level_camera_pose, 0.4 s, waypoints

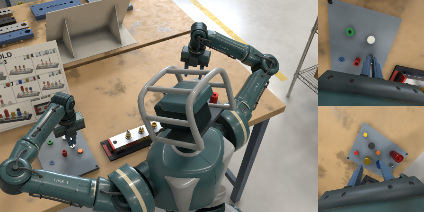R 174 992 1153, 0 100 0, 96 0 -28, 48. L -292 1089 866, 0 100 0, 88 0 48, 7. Base. Camera 1138, 2 72 70, 100 -3 0
R544748538500600500596500472048 L427772466500600500588500548007 B500500500

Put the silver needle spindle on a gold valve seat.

L433763468500600500587500548000
